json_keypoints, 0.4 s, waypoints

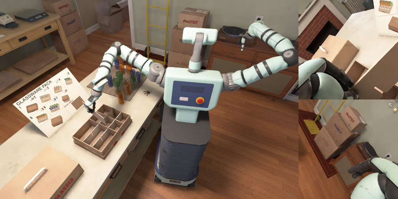R 429 -347 1154, 0 0 -100, 100 0 0, 81, tips 13 -10 103, 18 89 104, 3 90 105. L -163 595 973, 0 0 -100, 85 -52 0, 0, tips 13 -33 104, 18 -44 105, 3 -45 105. Base. Camera -794 130 1768, 69 11 -71, 15 -99 -1
{"right": {"points": [429.6, -347.5, 1273.8, 378.9, -347.3, 1154.0, 479.5, -347.2, 1153.6], "thumb": [12.6, -10.4, 103.3], "index": [17.8, 89.0, 104.3], "middle": [3.4, 89.6, 105.3]}, "left": {"points": [-163.8, 595.3, 1092.6, -154.7, 590.0, 972.6, -171.8, 600.4, 972.5], "thumb": [12.8, -33.2, 103.7], "index": [17.5, -44.4, 104.8], "middle": [3.2, -45.0, 104.5]}, "base": [0.0, 0.0, 0.000]}

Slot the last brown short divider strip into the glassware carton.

{"right": {"points": [429.8, -347.5, 1273.5, 379.0, -347.4, 1153.7, 479.6, -347.3, 1153.3]}, "left": {"points": [-264.4, 569.3, 1084.9, -255.7, 566.0, 964.8, -274.6, 572.6, 964.9], "thumb": [13.7, -41.3, 100.9], "index": [17.7, -39.4, 102.8], "middle": [3.6, -42.4, 103.8]}, "base": [0.1, 0.0, 0.000]}
